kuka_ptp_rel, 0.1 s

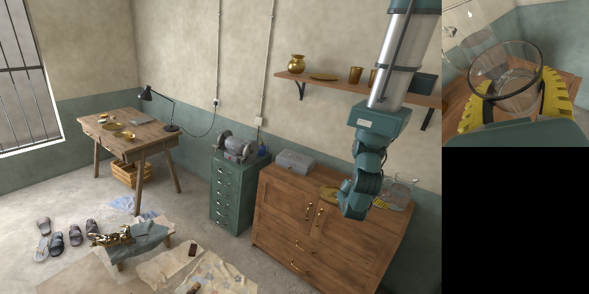R joints -24 -54 51 76 -72 -65 -81, 323 -98 907, 64 -66 -39, -72 -69 0, 70. Torso joints 357. Base. Camera -1123 -189 1781, 65 60 -46, 69 -72 4

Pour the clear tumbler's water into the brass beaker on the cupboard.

PTP_REL {A1 0.12, A2 0.09, A3 0.01, A4 -0.05, A5 -0.03, A6 0.10, A7 -0.06}
GRIP(60.2)
SET_base({forward -0.9, left 20.3, turn_left 0.00})
